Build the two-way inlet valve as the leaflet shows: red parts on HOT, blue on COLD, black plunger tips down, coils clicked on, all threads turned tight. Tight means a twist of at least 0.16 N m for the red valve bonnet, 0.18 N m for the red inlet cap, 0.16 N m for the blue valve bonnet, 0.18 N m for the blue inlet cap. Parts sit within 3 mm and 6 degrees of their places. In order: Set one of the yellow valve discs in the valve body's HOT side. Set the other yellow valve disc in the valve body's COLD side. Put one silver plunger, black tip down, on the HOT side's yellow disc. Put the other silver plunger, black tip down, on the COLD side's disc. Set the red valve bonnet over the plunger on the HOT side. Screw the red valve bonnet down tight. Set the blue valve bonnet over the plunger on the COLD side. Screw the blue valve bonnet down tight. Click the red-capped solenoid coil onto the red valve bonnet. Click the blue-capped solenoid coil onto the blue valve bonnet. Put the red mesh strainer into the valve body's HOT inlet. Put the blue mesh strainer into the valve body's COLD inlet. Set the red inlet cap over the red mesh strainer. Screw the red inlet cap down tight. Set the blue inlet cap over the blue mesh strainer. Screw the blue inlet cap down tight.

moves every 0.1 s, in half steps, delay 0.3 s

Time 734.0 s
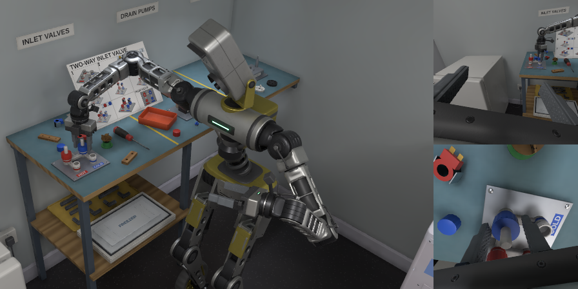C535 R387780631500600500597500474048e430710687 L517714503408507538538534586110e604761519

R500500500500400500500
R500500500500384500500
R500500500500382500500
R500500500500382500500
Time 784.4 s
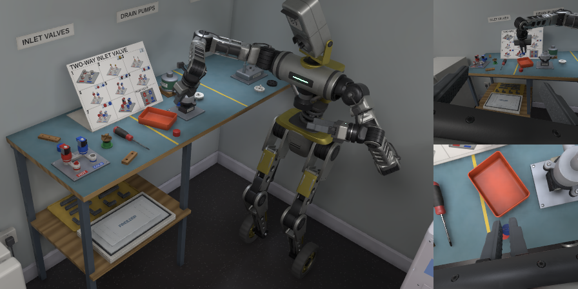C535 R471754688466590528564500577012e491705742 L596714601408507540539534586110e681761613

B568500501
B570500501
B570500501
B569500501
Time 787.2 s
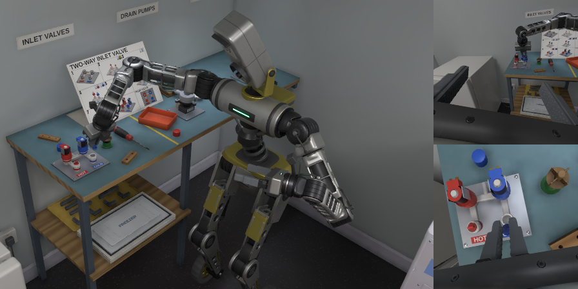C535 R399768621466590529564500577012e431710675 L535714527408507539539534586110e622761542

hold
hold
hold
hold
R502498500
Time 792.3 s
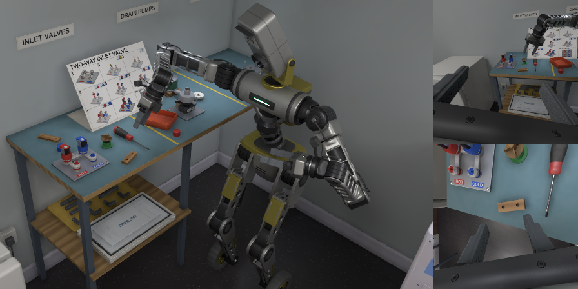C535 R446754645462590478527533590054e464713728 L560714557408507539539533586110e647761572

B439500500
B444500500
B451500500
B459500500
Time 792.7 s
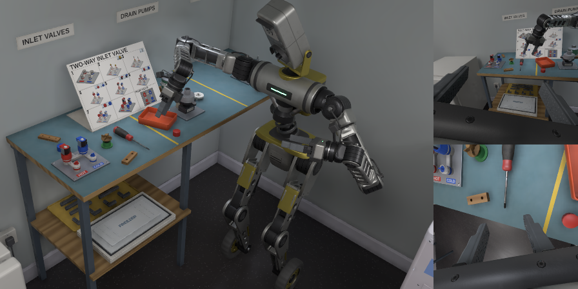C535 R464754667462590478527534590054e482713750 L578714579408507539539534586110e665761594

B469500500
B479500500
B490500500
hold
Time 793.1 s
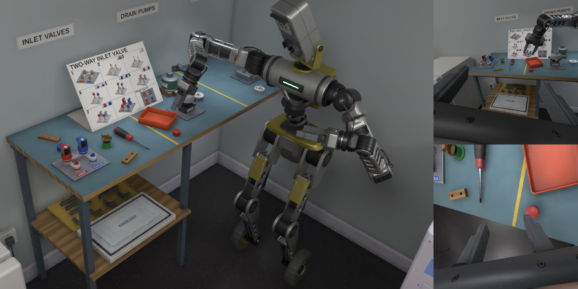C535 R476754681462590478527534590054e494713764 L590714594408507539539534586110e676761608

hold
hold
hold
R500518500505500492500
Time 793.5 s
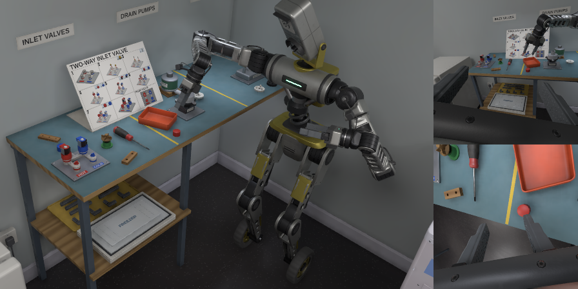C535 R477754683462590478527533590054e495713766 L591714595408507539539533586110e678761610

R498538500510500481500
R498550500514500475500
R498552500514500473500
R498554500516500471500
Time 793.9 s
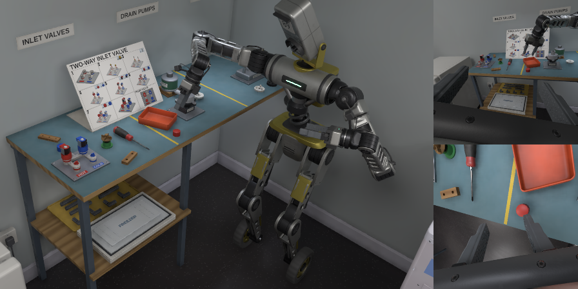C535 R477756683466592481529530591054e495713766 L591714595408507539539534586110e678761610

R498556500516500471500
R498560500514500475500
R498564500512500479500
R500562500509500485500
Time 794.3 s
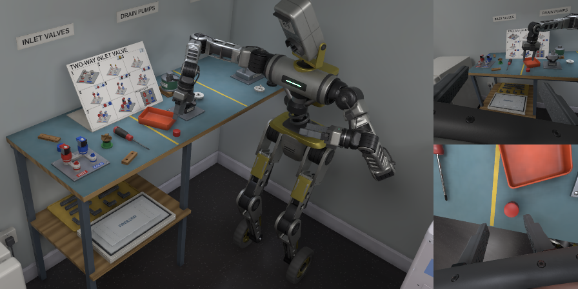C535 R477768683485599492533513594054e492713760 L591714595408507539539534586110e678761610

R500558500
R500550500502500498500
R500540500
R498524500
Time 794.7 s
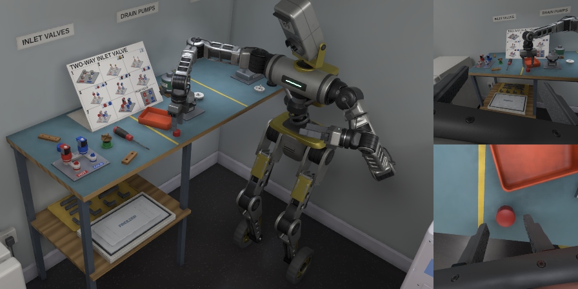C535 R476783683499600500534500594054e490717753 L591714595408507539539534586110e678761610

hold
hold
hold
R500500500500500500466
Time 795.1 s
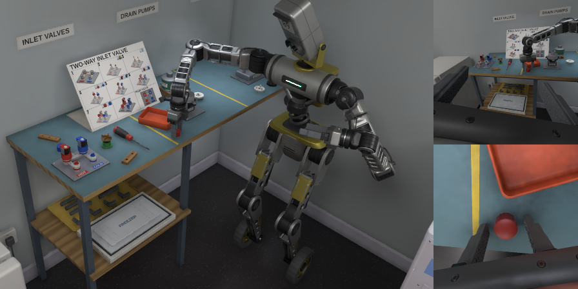C535 R476789683500600500534500594054e489718752 L591714595408507539539534586110e678761610

hold
hold
hold
R500482500498498500500
R500450500498494500500e501482510
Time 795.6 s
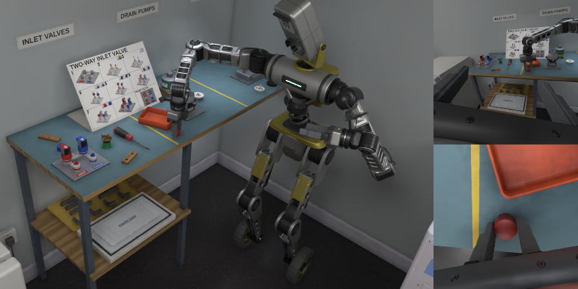C535 R476788683500600500534500594031e489718752 L591714595408507539539534586110e678761610

R496432504499476506500e505478514
R491436507499444512500e508482519
R485448509499422516500
R483458509499414518500
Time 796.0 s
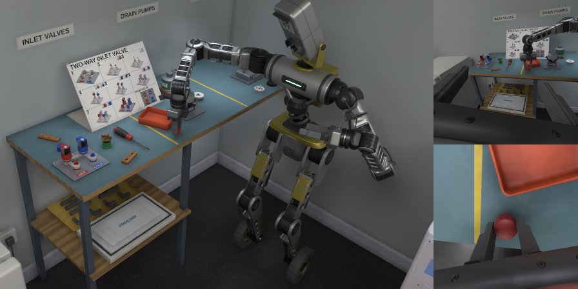C535 R476784683500600499532501595031e490716753 L591714595408507539539534586110e678761610

R483464511502412520500
R483466511506412524500
R485466509510412523500
R485466509512412525500
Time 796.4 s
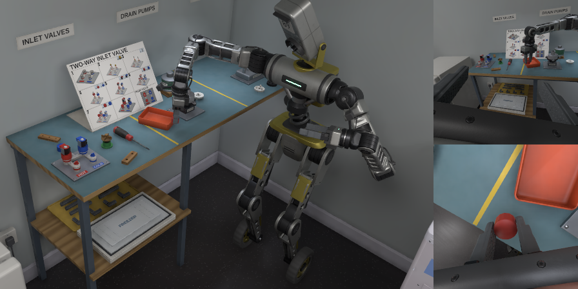C535 R473772685490599496482502598031e491714758 L591714595408507539539534586110e678761610

R483466511514414525500
R483466511516416527500
R485466509520416526500
R485466509522418528500
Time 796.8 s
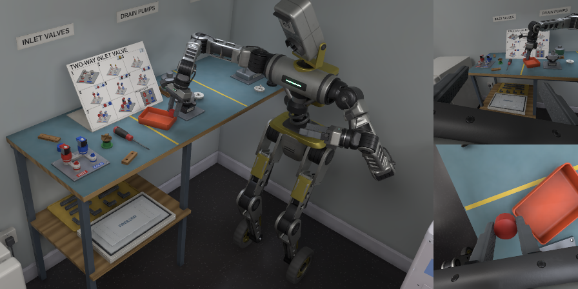C535 R470763687475596490421486560031e494714765 L591714595408507539539534586110e678761610

R487470509520430524500
R489478507518446521500
R492486503511466513500
R498494502504484506500
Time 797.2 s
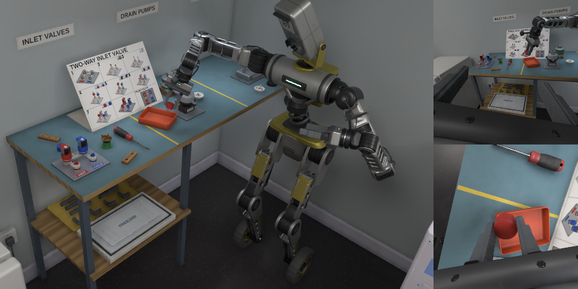C535 R467757689465592485407466509031e496714768 L591714595408507539539534586110e678761610

R500498500
hold
hold
hold
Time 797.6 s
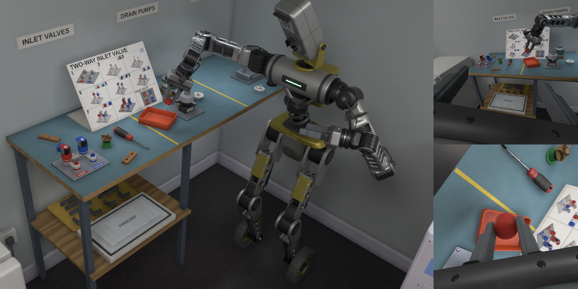C535 R465754690459590483412456480031e498714771 L591714595408507539539534586110e678761610

hold
R500502500
hold
hold
hold
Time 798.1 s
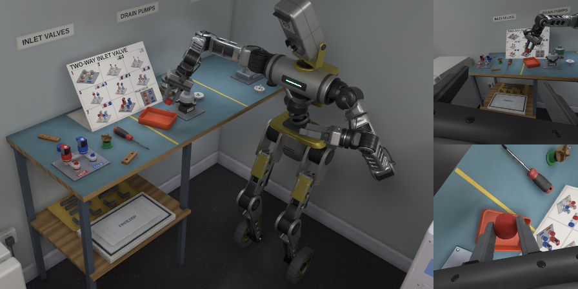C535 R465754690459590482412456480031e498714770 L591714595408507539539534586110e678761610

B503500500
B509500500
B518500500
B528500500
B538500500
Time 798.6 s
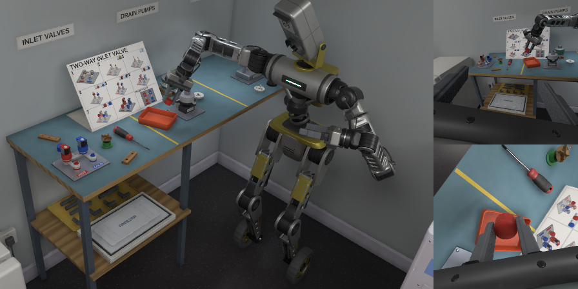C535 R464754689459590482412456481031e497714769 L590714594408507539539534586110e677761609

B546500500
B552500500
B558500500
B563500500
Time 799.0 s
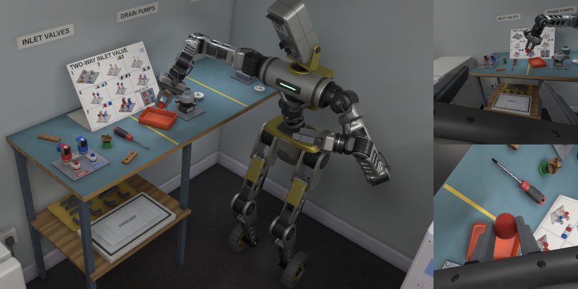C535 R456754680459590482412456480031e490714762 L582714585408507539539534586110e671761601

B567500500
B569500500
B569500500
B568500500
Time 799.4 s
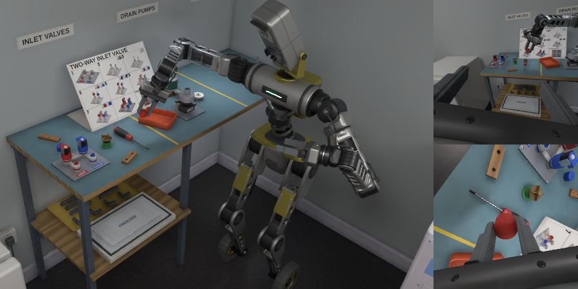C535 R437754657459590482412456480031e470714737 L563714562408507539539534586110e650761577

B566500500
B563500500
B558500501
B552500501
